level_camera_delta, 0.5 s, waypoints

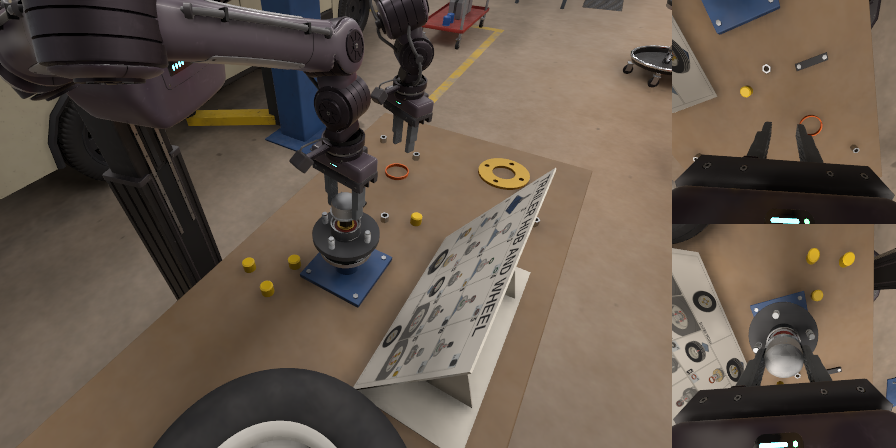R -1 473 520, 0 100 1, -73 -1 68, 51. L 140 492 755, 0 100 0, -53 0 85, 34. Base. Camera 664, -3 71 71, 100 4 0

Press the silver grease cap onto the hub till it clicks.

R500509500500499500487 L500501501500500500500 B499500500
